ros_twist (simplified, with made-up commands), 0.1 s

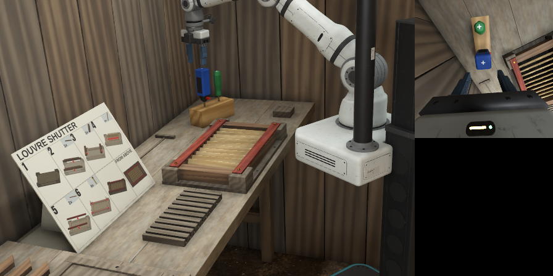R 731 180 263, 0 0 -100, -98 -21 0, 62. Base. Camera -1087 1289 769, 79 -49 -36, -55 -83 -7

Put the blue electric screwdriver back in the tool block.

twist: {linear: {x: -0.006, y: 0.018, z: 0.012}, angular: {x: 0.00, y: 0.00, z: 0.00}}
gripper: {position: 0.062}
cmd_vel: {linear: {x: 0.000, y: 0.000}, angular: {z: 0.00}}
